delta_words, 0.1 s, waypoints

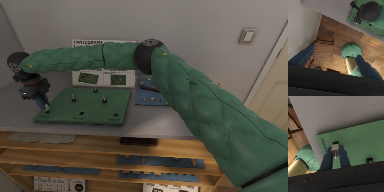R -469 404 502, 0 100 0, 6 0 100, 17. L -586 -21 336, 0 100 0, 99 0 11, 110. Base. Head -6 34. Camera 464, 0 57 82, 100 -1 0

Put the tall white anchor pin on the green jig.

R right 1 close 17 L right 0 tipaway 0 B500500499 E503500
